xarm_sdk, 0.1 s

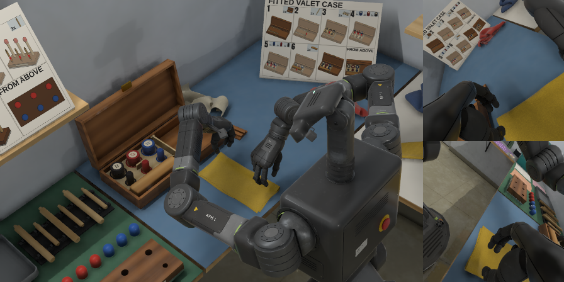R 337 -123 60, 0 0 -100, 2 100 0, 32, tips 15 24 124, 24 70 125, 6 71 125, -10 40 66, -22 39 60. L 531 -124 72, 1 1 -100, 0 100 1, 33, tips 15 -23 125, 24 -71 125, 6 -71 125, -10 -40 66, -22 -39 60. Base. Camera -484 926 1496, 51 -51 -69, -73 -68 -5
right.set_servo_cartesian([337.4, -123.2, 60.4, -179.9, 0.0, 178.9])
right.set_gripper_position(285)
right.move_thumb(15.2, 23.5, 124.5)
right.move_index(24.0, 70.4, 125.0)
right.move_middle(6.3, 70.9, 125.4)
right.move_ring(-10.2, 40.1, 66.2)
right.move_little(-21.6, 38.7, 59.7)
left.set_servo_cartesian([531.4, -124.0, 72.0, 179.6, 0.4, -180.0])
left.set_gripper_position(290)
left.move_thumb(15.4, -22.9, 124.5)
left.move_index(23.8, -70.5, 125.3)
left.move_middle(6.2, -70.7, 125.2)
left.move_ring(-9.7, -40.0, 65.8)
left.move_little(-21.5, -39.3, 59.8)
base.move(0.0, 0.0, 0.0)

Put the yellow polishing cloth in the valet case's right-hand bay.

right.set_servo_cartesian([337.1, -125.1, 67.2, -179.8, -0.1, 178.9])
right.set_gripper_position(284)
right.move_thumb(15.0, 23.1, 125.0)
right.move_index(24.0, 70.5, 125.0)
right.move_middle(6.4, 70.8, 125.4)
right.move_ring(-10.2, 40.2, 66.1)
right.move_little(-21.3, 38.6, 59.8)
left.set_servo_cartesian([526.6, -105.3, 90.2, 179.8, 0.3, -178.2])
left.move_thumb(15.4, -23.0, 124.5)
left.move_index(23.4, -71.0, 125.0)
left.move_middle(6.0, -71.3, 124.9)
left.move_ring(-9.7, -39.9, 65.7)
left.move_little(-21.6, -39.5, 59.5)
